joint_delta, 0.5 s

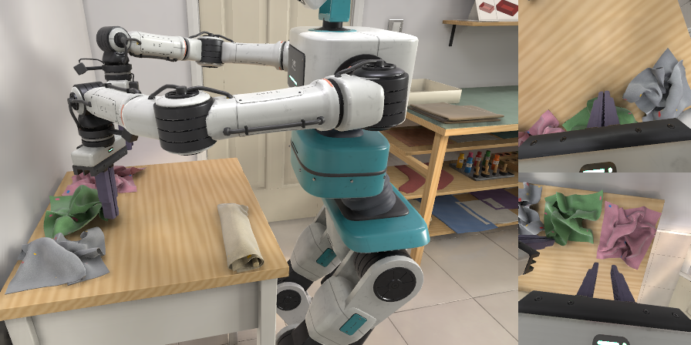R joints 90 22 -79 68 -91 98 38, 563 -126 926, -1 7 -100, 14 -99 -7, 30. L joints 86 13 -90 62 86 -88 -146, 565 74 834, 0 0 -100, 27 96 1, 2. Torso joints 304. Base. Camera 292 841 1270, -7 -91 -41, -100 8 0

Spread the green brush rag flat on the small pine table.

R500500500501500500501500 L523579496668520486589498 B500500500
